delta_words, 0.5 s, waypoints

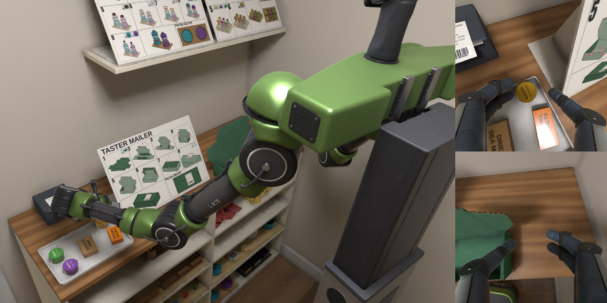R 253 832 1447, -41 82 40, 70 0 72, 49, tips 0 -34 146, 12 33 147, -12 33 146. L -391 902 913, -14 81 57, 97 -1 25, 55, tips 0 37 145, 12 -35 146, -12 -35 146. Base. Camera 1845, 4 56 83, 100 -6 0

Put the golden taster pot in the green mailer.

R right 6 away 4 cw 1 open 1i500500500m500500500 L left 12 down 39 away 2 tipnear 1 cw 5 tipleft 1 open 1t500500500i500500500m500500500 B500500500
